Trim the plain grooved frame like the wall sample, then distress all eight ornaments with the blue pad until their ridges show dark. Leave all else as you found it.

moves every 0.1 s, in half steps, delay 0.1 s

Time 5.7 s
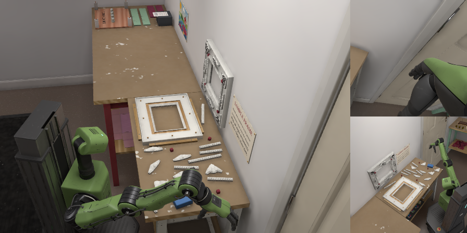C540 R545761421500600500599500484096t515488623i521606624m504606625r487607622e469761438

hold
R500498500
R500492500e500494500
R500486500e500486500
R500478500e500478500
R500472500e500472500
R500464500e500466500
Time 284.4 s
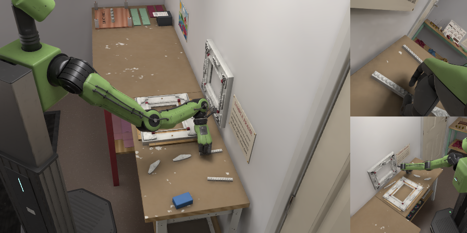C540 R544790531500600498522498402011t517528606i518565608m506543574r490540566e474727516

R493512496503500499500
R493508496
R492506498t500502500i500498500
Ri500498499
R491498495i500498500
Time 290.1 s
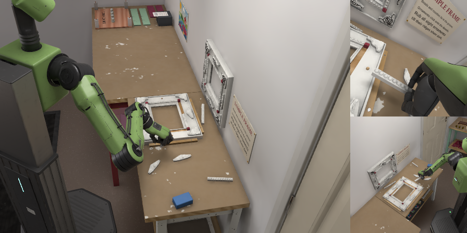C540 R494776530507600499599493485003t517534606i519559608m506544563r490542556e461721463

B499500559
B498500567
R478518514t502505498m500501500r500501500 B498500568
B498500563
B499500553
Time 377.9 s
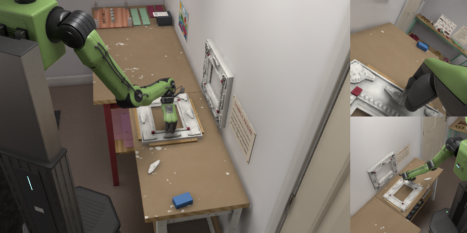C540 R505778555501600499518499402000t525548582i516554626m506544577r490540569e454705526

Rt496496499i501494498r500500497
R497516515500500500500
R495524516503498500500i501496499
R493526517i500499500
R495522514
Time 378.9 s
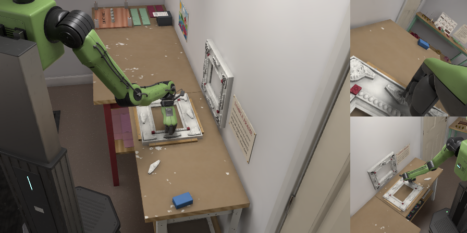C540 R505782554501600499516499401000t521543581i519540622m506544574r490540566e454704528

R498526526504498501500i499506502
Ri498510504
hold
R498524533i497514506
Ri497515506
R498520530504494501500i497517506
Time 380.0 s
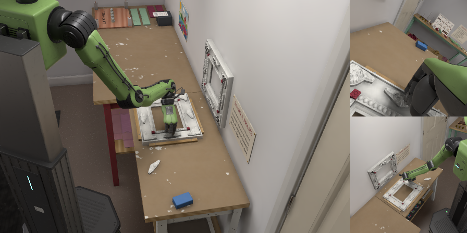C540 R505779553502600497515497401000t521544581i516556627m506544574r490540566e454705526

Ri501491498
Ri501494498
Ri501496499
Ri500499500
R495506514t500501502i499503501
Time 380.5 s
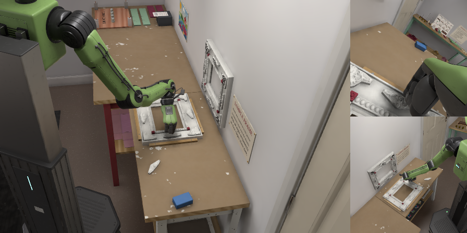C540 R505779553502600497515497401000t521544581i517548625m506544574r490540566e454705525

Rt499499517i498517504
Rt497481538i498537504
Rt495458541i498550499
Rt496447526i500542496
Rt497462508
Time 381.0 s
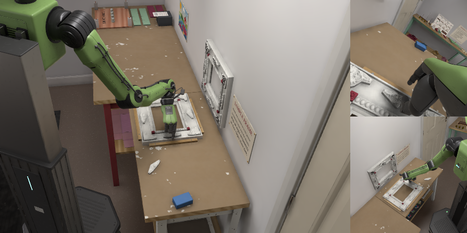C540 R505779553502600497515497401046t516509625i515596626m506544574r490540566e454705525

Rt499479498
hold
hold
hold
R496506512
R495494514500500497500
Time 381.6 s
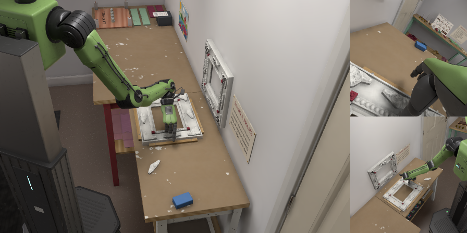C540 R505779553502600497515497401072t515488623i515605624m506544574r490540566e454705525

R491480519499500494500
R484472533507502487500
R470472548516504482500
R441486558521510481500
R411502561527514483500
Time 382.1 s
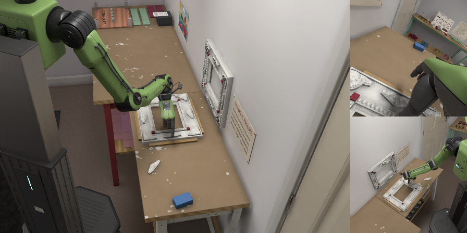C540 R500770558513599506511505401072t515488623i515605624m506544574r490540566e451707519

R388516562525520489500
R385526560521522495500
R405538552508518503500
R432544539495512506500
R455536532494506505500
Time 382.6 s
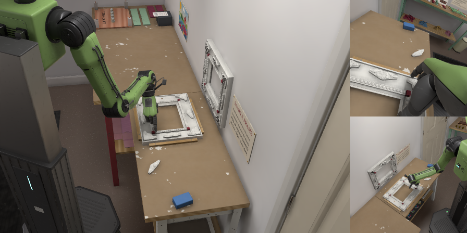C540 R483773565517597518496519402072t515488623i515605624m506544574r490540566e440711520

hold
hold
hold
B500500499
B498500491
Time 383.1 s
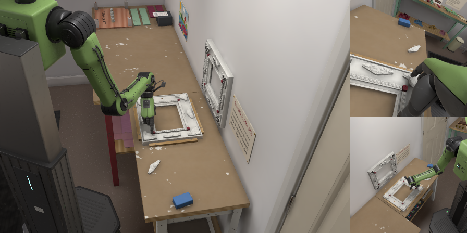C540 R481775566515598516494517402072t515488623i515605624m506544574r490540566e440711521

B495500477
B492500459
R475510519 B489501444
B487501432
B486501427
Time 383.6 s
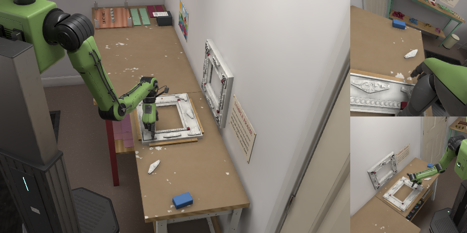C540 R485776548517598514482517403072t515488623i515605624m506544574r490540566e438711506

R477512527496500498500 B486501427
B486501430
B488501438
B490501450
R493512525 B493501467
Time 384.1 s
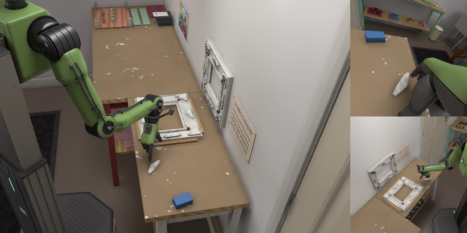C540 R486775513520598508459516410072t515488623i515605624m506544574r490540566e431711485

B496501485
R491508531
R489508532498498498500
hold
hold
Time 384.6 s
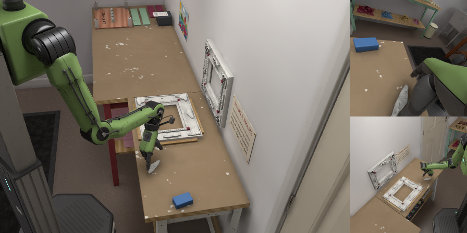C540 R486776507520598508455517412072t515488623i515605624m506544574r490540566e430711483

hold
hold
hold
R490524528492500510500 B500500500
R492540527487502522500
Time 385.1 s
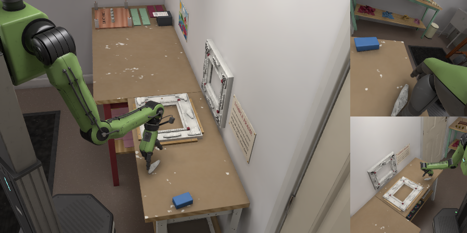C540 R486776507520598508455516412072t515488623i515605624m506544574r490540566e431711484

R496548528484504525500
R497544524487504524500
R495528521490502516500
R496514520
R496508518
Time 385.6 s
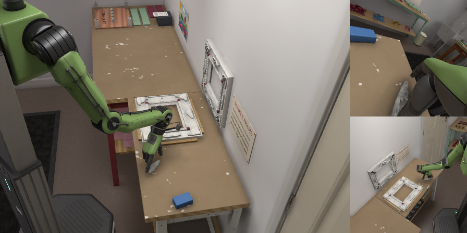C540 R485784508500600498451498413072t515488623i515605624m506544574r490540566e439708495

hold
hold
R501510515498498498500
R503514513
R501518513
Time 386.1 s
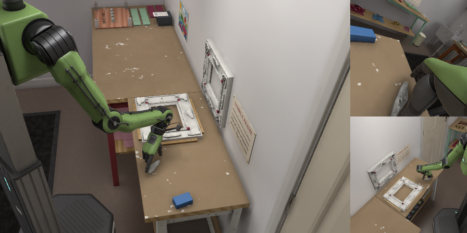C540 R485784507501600498451499413072t515488623i515605624m506544574r490540566e439708495

R500522516
R499524516500498498500
R498522518
R497520516500500500500
R498518518t500504501i500491501
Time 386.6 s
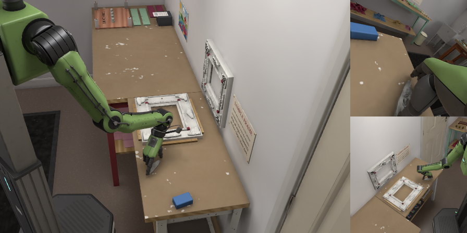C540 R485788507501600500452500413072t515488623i515605624m506544574r490540566e440708496

Ri500490501
R499512516t500505501i500491501
Rt500507500i500493500
Rt500503501i500496501
Rt500506502i500492501m500500499r500500499
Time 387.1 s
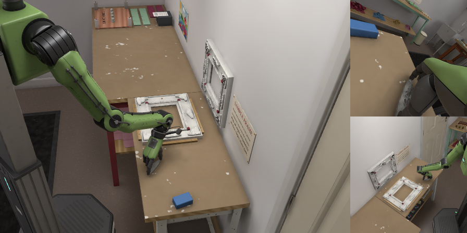C540 R485789507501600500451500413062t515493624i515595625m506544574r490540566e440708497

Rt500511503i500488502m500500497r500500497
R499506516t500514502i500487501
R499494516498496498500t500514502i500487501m500500497r500500497
R500480516501492496500m500500497r500500497
R515460516504486491500m500500497
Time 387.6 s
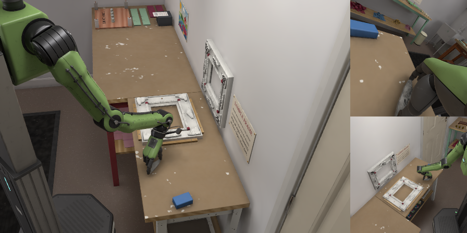C540 R485787507501600500452501412061t515493624i515594625m506544571r490540563e438709494

R532446511507482485500m500500497r500500497
R550444497505474487500
R559452482502468490500m500500497r500501497
R551468472496466499500
R536482467494464507500
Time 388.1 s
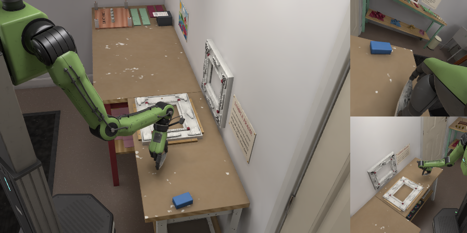C540 R497772501509599506472509404061t515493624i515594625m506544567r490541558e440707481

R526494465492464510500m500500497r500501498
R528498465492462510500
R536502467494462507500
R546504469495462503500t499513502m500501499r500502499
R550506468496462499500
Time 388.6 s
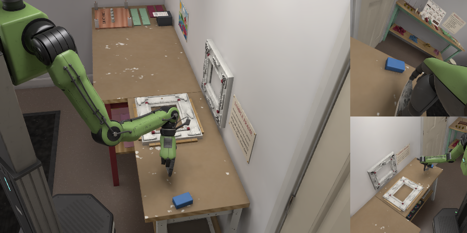C540 R506769488499600503504503400061t515493624i515594625m506544563r490542556e444704471

R548508468497460497500
R546510467497460497500
R546510467495462497500
R545512465494462499500
R543514464492462498500
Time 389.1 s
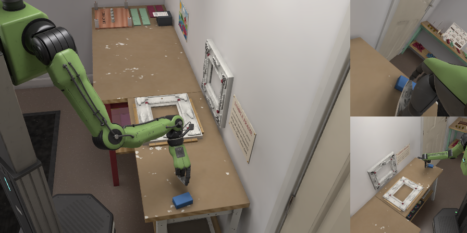C540 R519769476500600500538500408061t514494624i515594625m506545563r490544555e446699462

R543514464493460496500
R541514464493462496500
R534516468492468498500
R526514477495476497500
R512512490497486497500
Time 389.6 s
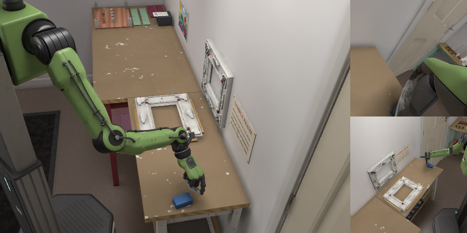C540 R530772464501600494567495426061t514494624i515594625m506545563r490544555e448695455

R502508500
hold
hold
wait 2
R496508507
Rt501513502
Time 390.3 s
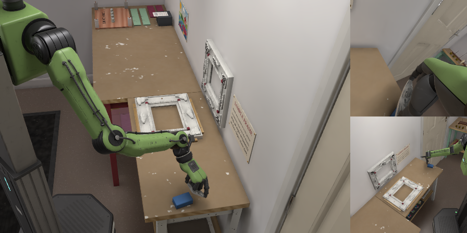C540 R530772463502600494568494427061t514494624i515594625m506545563r490544555e448695454

R496508507
hold
hold
B500500502
B500500508
B501500518
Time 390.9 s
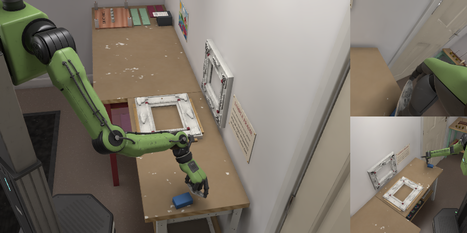C540 R530772464502600494569494428061t515494624i515594625m506545563r490544555e448695455

B502500529
R499506512 B502500538
B502500546
R497506512 B503500554
R497506509498498499500 B504500562
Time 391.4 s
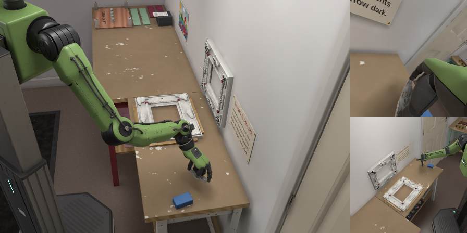C540 R535772490503600495578495438061t515494624i515594625m506545563r490544555e455695469

B505500568
B505500574
R495506511 B505500579
B504500583
B504500585
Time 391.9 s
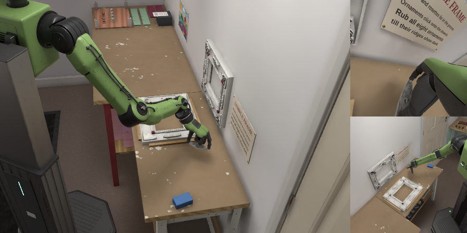C540 R535773538503600495592495462061t515494624i515594625m506545563r490544555e463695496

R489504512 B505500586
B505500585
B505500584
B504500581
B504500578
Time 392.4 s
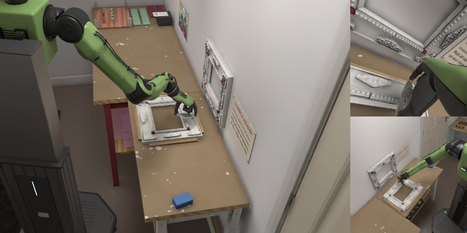C540 R516772595505600497600495494061t515494624i515594625m506545563r490544555e463695528

B504500573
R496508505 B504500567
B503500559
B502500552
R519514498501502502500 B502500543
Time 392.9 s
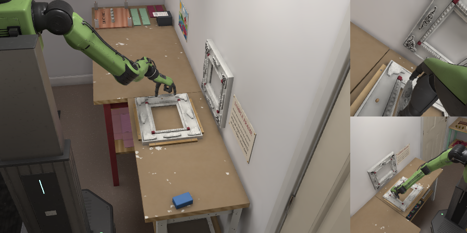C540 R493772626507600498599494515061t515494624i515594625m506545563r490544555e454695556

B502500534
R499498496 B501500524
B500500514
R496496495
hold
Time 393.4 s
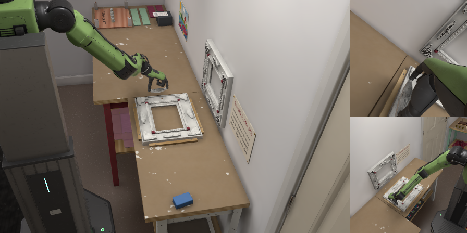C540 R485773636507600499597494522061t515494624i515594625m506545563r490544555e451695563

hold
hold
hold
hold
hold
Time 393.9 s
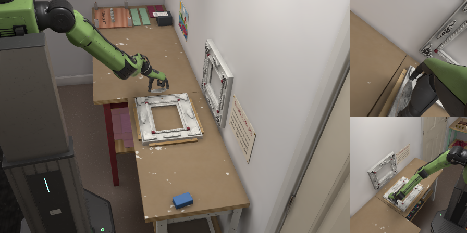C540 R486773636506600499597494522061t515494624i515594625m506545563r490544555e451695563

hold
hold
hold
R516528486501502502500
R532550475503504503500
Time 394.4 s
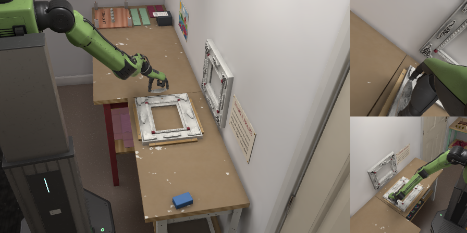C540 R487775635506600499598494521061t515494624i515594625m506545563r490544555e450695563

R527542478501504504500
Rt499513502i501487501
R502500499
R499498498
hold
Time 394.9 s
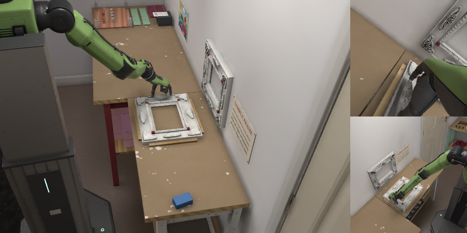C540 R491781632505600500598496519061t514494624i515594625m506545563r490544555e449696564

hold
R502498499
R504496499
R506496498502500499500
R504496499t501513502
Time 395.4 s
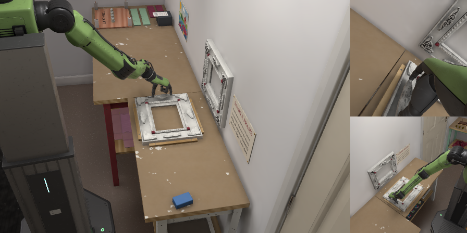C540 R492780632505600500598495519061t514494624i515594625m506545563r490544555e450696564

R502496499500500500500
hold
hold
R498500501500500500500
R498502501
R496508501501502502500
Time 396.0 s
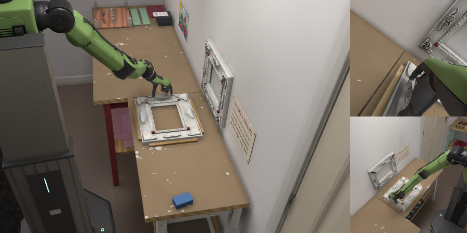C540 R492780632505600500598495519061t515494624i515594625m506545563r490544555e450696564

R494512502499504503500
R494512502499502503500
R498508501
R500504500
R500504500
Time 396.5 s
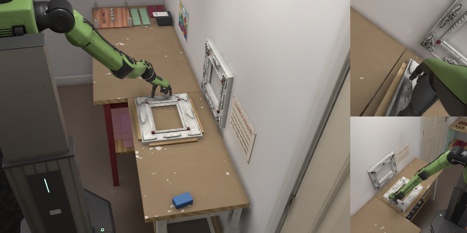C540 R491782632503600499598497518061t515494624i515594625m506545563r490544555e448696566

R500504500501500502500t502513502i500487501
R500504500
hold
hold
hold
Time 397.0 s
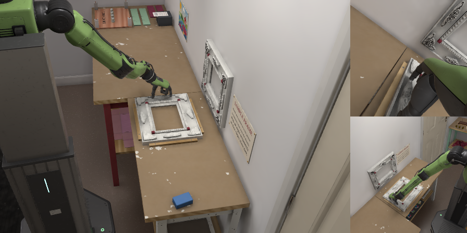C540 R491783632503600500598497518061t516494624i515594625m506545563r490544555e447696567

hold
Rt500508502i500492501
Rt500501500i500499500
Rt500499500i500501500
Rt500498500i500503500
R500498500t500497499i500503500
R500496500t500496499i500508499m500499502r500499502
R500490500499500498500i501508498m500499505r500499505
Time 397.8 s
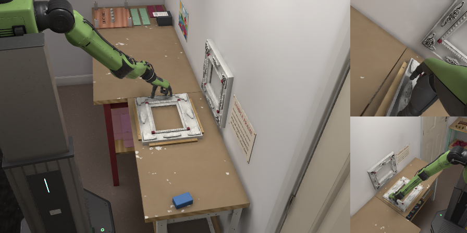C540 R491783632503600500598497518066t515490624i514598625m506545563r490544555e447696567

R500484500m500498507r500499505
R499478498501500496500m500499507r500499505
R497476499m500500506r500499505
R497484499501500497500r500499504
Rm500500503r500499504
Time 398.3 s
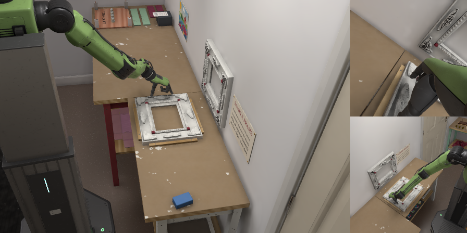C540 R491778632506600500598494518070t515487623i515601625m506543572r490541563e450695564

Rr500499502
Rm500500501
hold
hold
Rt505503501i500506498m500500501
Rt532522502i502517493m500499515r500499507
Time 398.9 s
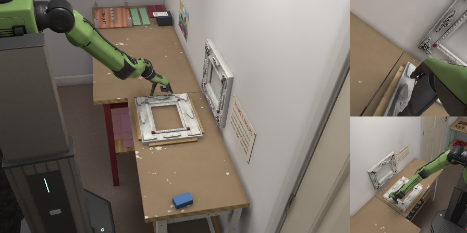C540 R491778632506600500598494518070t516488623i515602625m506543574r490540566e450695563

Rt556553490i506526487m498529545r499508534
Rt555580470i509531480m497581545r495549554
Rt520590454i509527478m499603516r493594533
R500498500t487571459i506516485m501580488r494596499
Rm501536481r496561477
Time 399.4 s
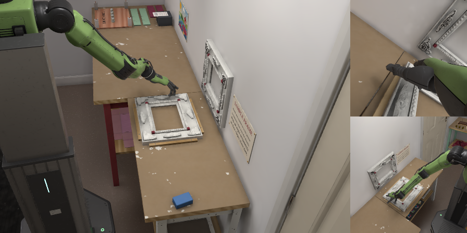C540 R491778632506600500598494518036t573588583i525638603m504639615r483622615e450695563

Rt485514493i500499500m500508494
Rt495495505i494479516m499479513r500496503
Rt494480512i490448525m499430514r502451521
Rt485465512i493424519m501402481r506409502
Rt473456503i497432507m503421455r507409463
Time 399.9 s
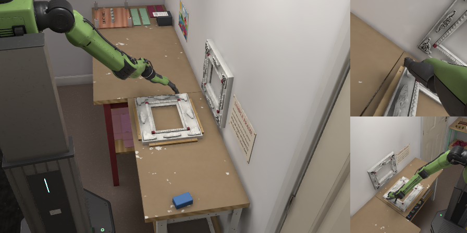C540 R491778632506600500598494518000t548579588i517578629m505562611r486573616e450695563

Rt472461494m502463454r506445451
hold
Rt490489496i500493498m500499492r501498490
Rt494496499r500500494
R499504496t497498499i500498500r500500495
